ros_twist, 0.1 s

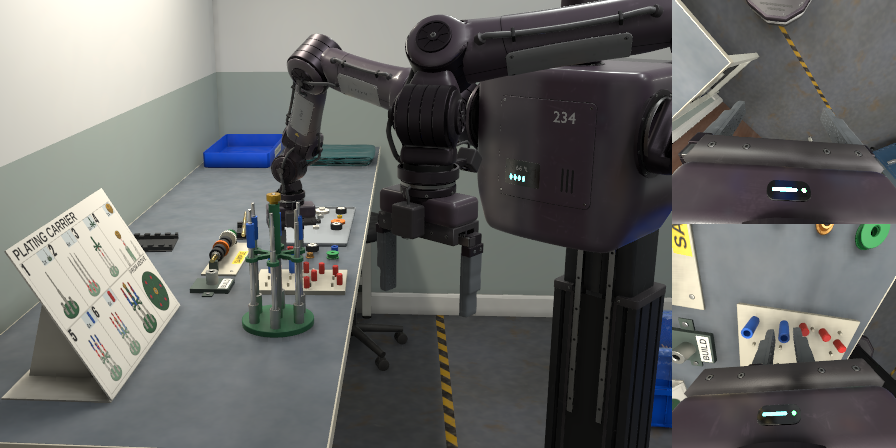R 21 -730 59, 0 0 -100, -83 56 0, 26. L 506 76 315, 0 0 -100, 0 100 0, 110. Base. Camera 1198 642 659, -67 -69 -28, -72 70 -1

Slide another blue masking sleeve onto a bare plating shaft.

right_twist: {linear: {x: 0.000, y: 0.000, z: 0.000}, angular: {x: 0.00, y: 0.00, z: 0.00}}
right_gripper: {position: 0.026}
left_twist: {linear: {x: 0.000, y: 0.000, z: 0.000}, angular: {x: 0.00, y: 0.00, z: 0.00}}
left_gripper: {position: 0.110}
cmd_vel: {linear: {x: 0.000, y: 0.000}, angular: {z: 0.00}}
